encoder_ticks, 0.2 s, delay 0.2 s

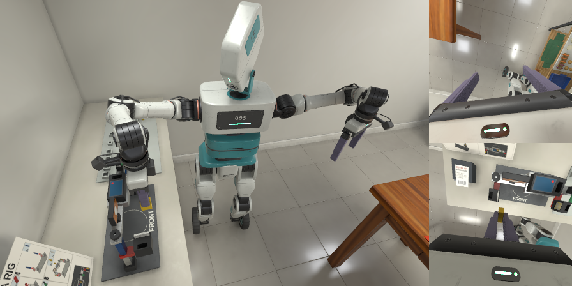R joints 127 47 -106 70 -72 109 -76, 502 -373 379, 1 -2 -100, -99 -14 -1, 15. L joints 167 79 -134 111 -66 116 -119, 315 416 348, 0 0 -100, 48 -88 0, 128. Torso joints 397. Base. Camera 928 -235 989, -73 12 -67, 12 99 4
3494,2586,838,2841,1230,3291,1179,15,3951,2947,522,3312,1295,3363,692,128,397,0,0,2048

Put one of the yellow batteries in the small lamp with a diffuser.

3401,2570,825,2763,1191,3212,1108,0,3951,2948,522,3312,1295,3363,692,128,397,0,0,2048
